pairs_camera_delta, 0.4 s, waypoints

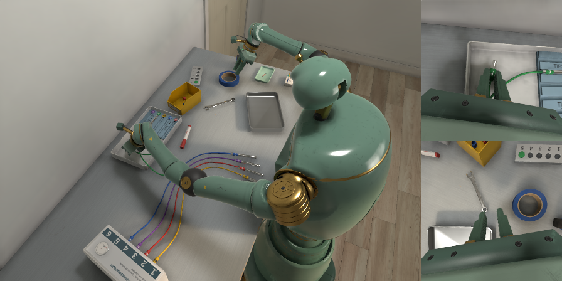R 126 -341 1451, -41 65 64, -21 -75 63, 22. L -344 30 1288, -47 28 84, 57 -63 53, 10. Base. Camera 1054, -1 -64 -77

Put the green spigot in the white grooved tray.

R: position x=+0 y=+0 z=+0 | L: position x=+0 y=+16 z=+20 rotation rx=+0.1 ry=-0.1 rz=+0.1 grip=-10 | base forward=+0 left=+0 turn_left=+0.0
